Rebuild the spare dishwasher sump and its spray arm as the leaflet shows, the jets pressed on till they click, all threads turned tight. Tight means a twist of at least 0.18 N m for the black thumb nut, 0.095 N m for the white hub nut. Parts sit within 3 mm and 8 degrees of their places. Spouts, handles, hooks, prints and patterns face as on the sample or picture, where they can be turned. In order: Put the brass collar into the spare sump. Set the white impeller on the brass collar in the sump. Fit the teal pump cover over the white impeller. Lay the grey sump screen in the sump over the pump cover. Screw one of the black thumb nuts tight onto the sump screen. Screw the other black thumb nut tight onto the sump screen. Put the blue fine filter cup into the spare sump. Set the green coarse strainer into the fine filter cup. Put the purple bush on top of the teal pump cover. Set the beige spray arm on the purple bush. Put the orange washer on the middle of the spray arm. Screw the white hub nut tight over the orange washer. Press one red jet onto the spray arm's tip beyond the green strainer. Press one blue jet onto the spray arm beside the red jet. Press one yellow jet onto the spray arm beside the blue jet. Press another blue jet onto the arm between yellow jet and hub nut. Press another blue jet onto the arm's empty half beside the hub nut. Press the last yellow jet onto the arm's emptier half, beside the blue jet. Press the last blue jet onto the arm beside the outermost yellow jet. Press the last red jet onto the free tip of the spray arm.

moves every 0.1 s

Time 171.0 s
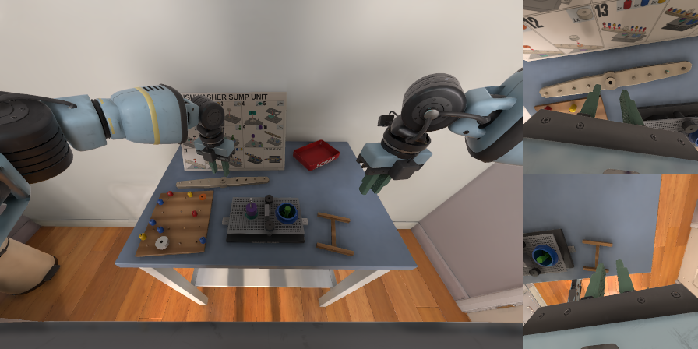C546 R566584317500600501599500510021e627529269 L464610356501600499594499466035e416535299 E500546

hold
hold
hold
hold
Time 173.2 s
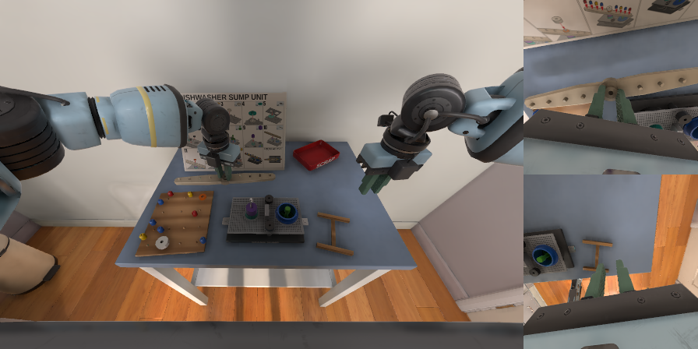C546 R566584317500600500599500510021e627529269 L470606348500600501593500465021e415532298 E500546

L524470467499502500500
L525471467499502500500
L525472466500502500500e506476496
L525473466500502500500
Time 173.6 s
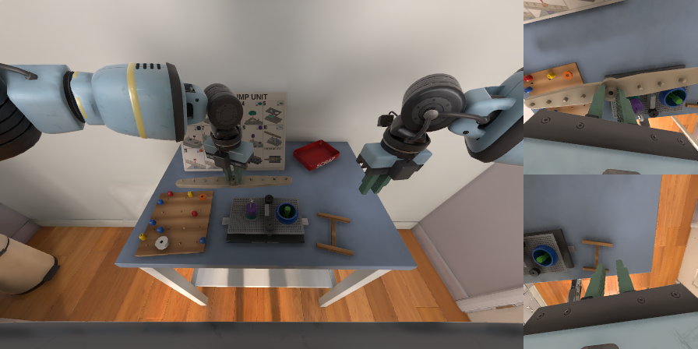C546 R566584317500600500599500510021e627529269 L480594335500600501593500462021e415522296 E500546

L526474465499502500500
L526479465499502500500
L524487467500502500500
L516499478500502500500
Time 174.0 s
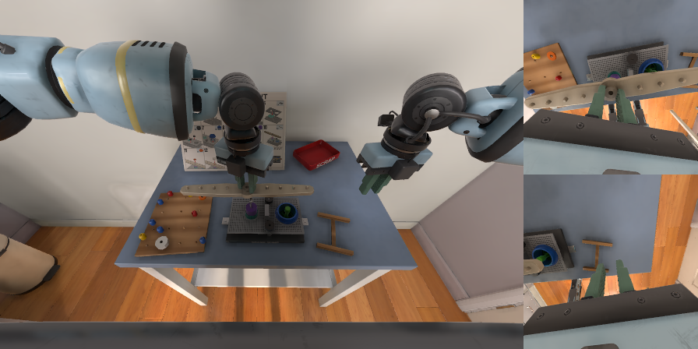C546 R566584317500600500599500510021e627528269 L492585319500600501591500459021e420516295 E500546

L508508489
L502508497
L500503500
hold
hold
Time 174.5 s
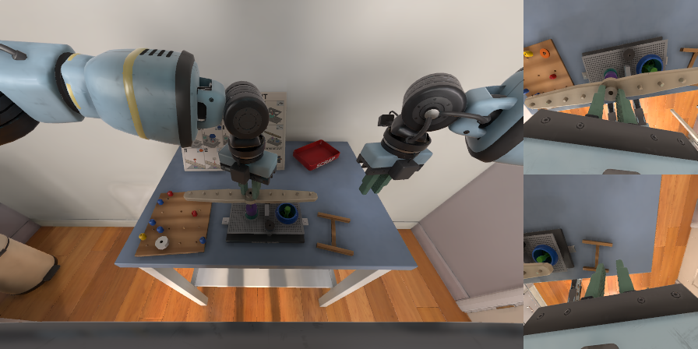C546 R566584317500600500599500510021e627528269 L493588317500600500591500459021e421516295 E500546

L500500500
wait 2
L500502500
L500504500e502499500
L500504500
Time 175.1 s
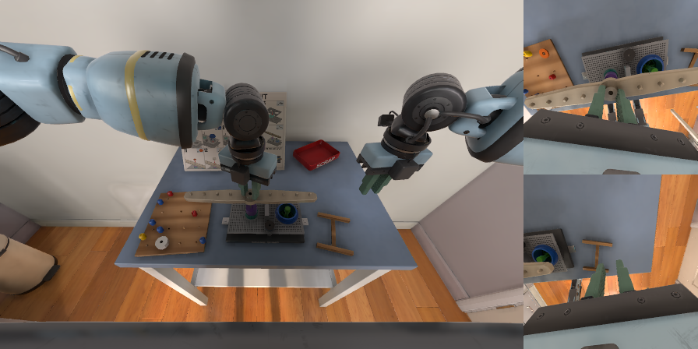C546 R566584317500600500599500510021e627528269 L493589317500600500591500459021e421516295 E500546

L501503500
L500504500
L500504500
hold
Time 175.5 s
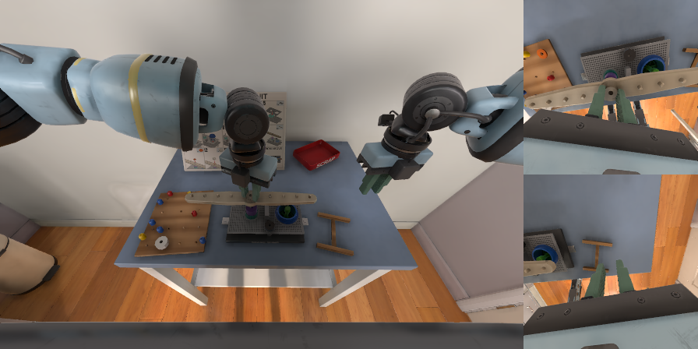C546 R566584317500600500599500510021e627528269 L493590317500600500591500459021e421517295 E500546

L500500500
hold
hold
L500502499503500500500
L500504498506500499500
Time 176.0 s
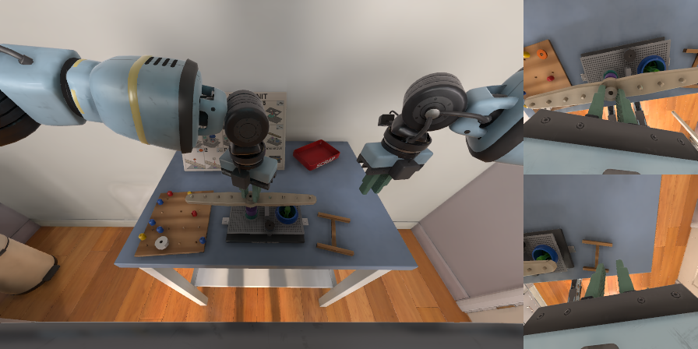C546 R566584316500600500599500510021e627528269 L493591317500600503591501459021e421517295 E500546

L500506498
L500507499501500500500
L500509500497500501500
L500509500496500500500
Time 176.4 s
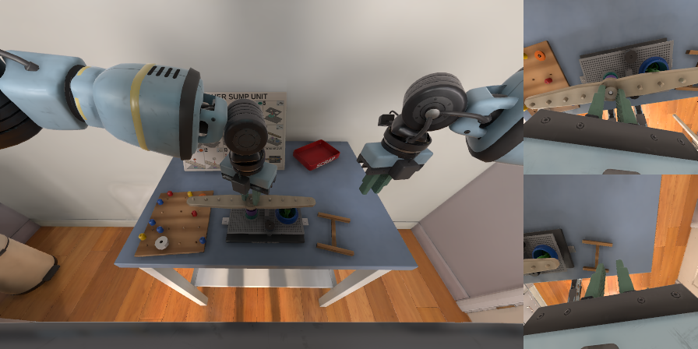C546 R566584316500600500599500510021e627528269 L493594317500600505591502459021e421518296 E500546

L500509500496500500500
L500508500
L500508501499500500500
L500506501
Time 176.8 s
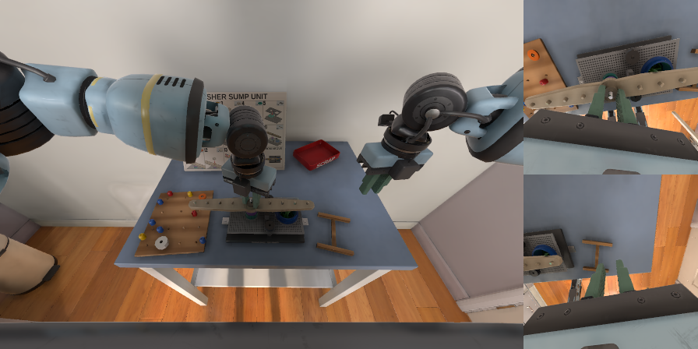C546 R566584316500600500599500510021e627528269 L493598317500600501591500459021e422521297 E500546

L500503500
hold
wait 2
L500500500500500500510
hold
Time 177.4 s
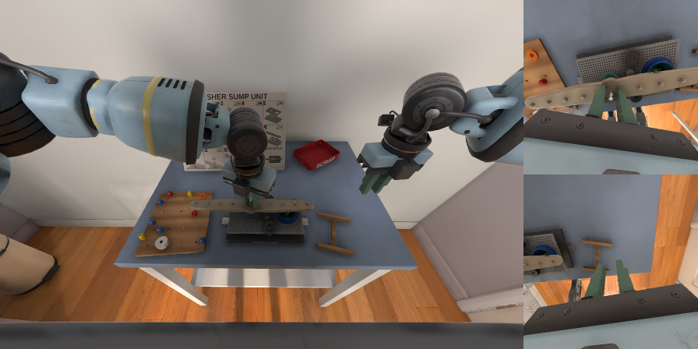C546 R566584317500600500599500510021e627528269 L493598317500600501591500459022e422521297 E500546

hold
hold
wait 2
L496487502e497492498
L489476505500500500507e490486493
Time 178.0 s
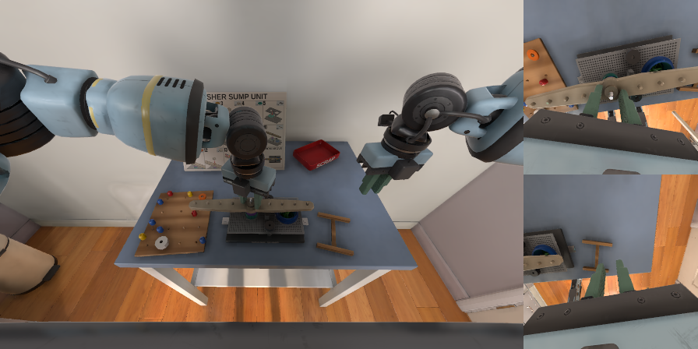C546 R566584317500600500599500510021e627529269 L493597317500600500591500459031e421520297 E500546

L474480513e479491492
L459495519e469502492
L453505525e466506491
L452517524499500500500
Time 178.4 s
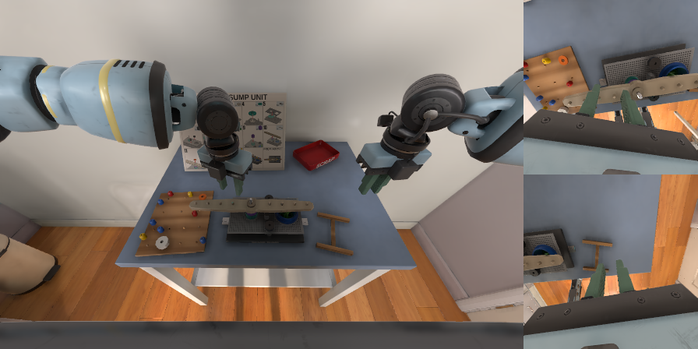C546 R566584317500600501599500510021e627529269 L477593325500600501591500459038e409520293 E500546

L454522523
L455524523
L457525522e479514493
L460526520
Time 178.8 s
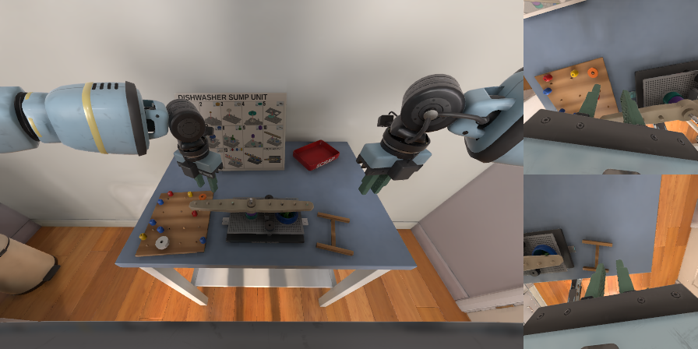C546 R566584317500600501599500510021e627529269 L457603335500600500591500459038e398527290 E500546

L472525514
L486521507
L496513502
hold
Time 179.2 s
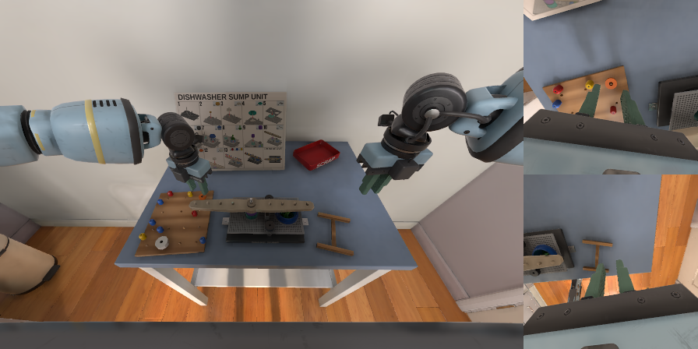C546 R566584317500600500599500510021e627528269 L449611339500600500591500459038e395532289 E500546

hold
hold
hold
L500510500
L500519500
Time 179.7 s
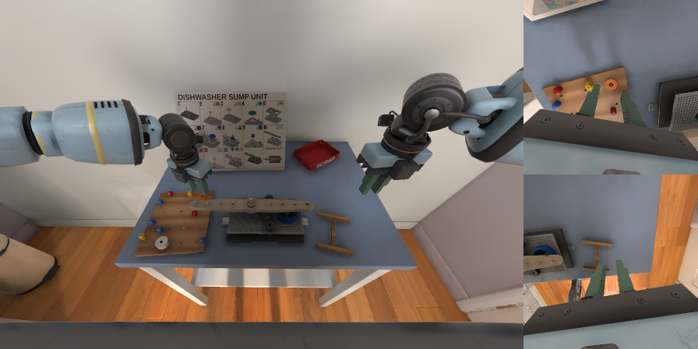C546 R566584317500600501599500510021e627529269 L449613339500600500591500459038e395533290 E500546

L500521500
L501516500
L501510500
hold
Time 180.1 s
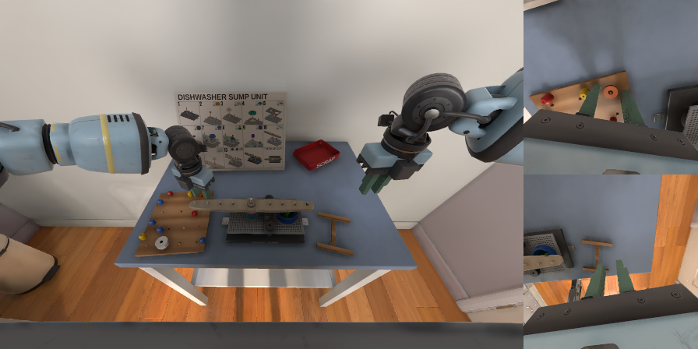C546 R566584317500600500599500510021e627528269 L449620339500600500591500459038e396537291 E500546

hold
hold
hold
L500499500500500500480
hold
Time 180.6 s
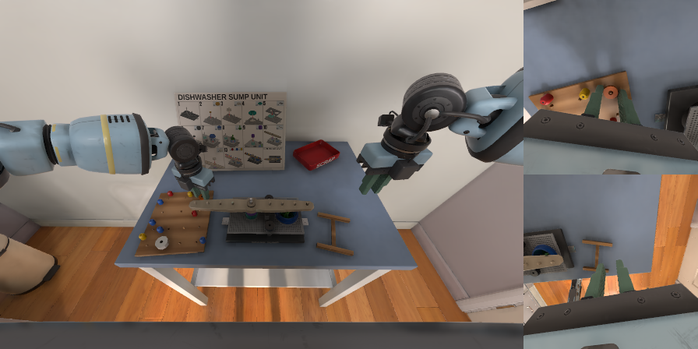C546 R566584317500600500599500510021e627528269 L449620339500600500591500459024e396537291 E500546

L500500500
hold
hold
L500500500500500500494
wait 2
L503489498e502491500
L507477496e502485499
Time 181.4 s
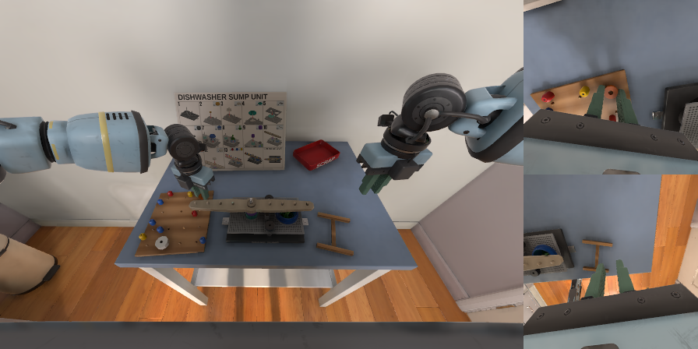C546 R566584317500600500599500510021e627529269 L450617338500600500591500459023e396535291 E500546

L518470491e505482500
L528469486e510481502
L533467483
L535467483
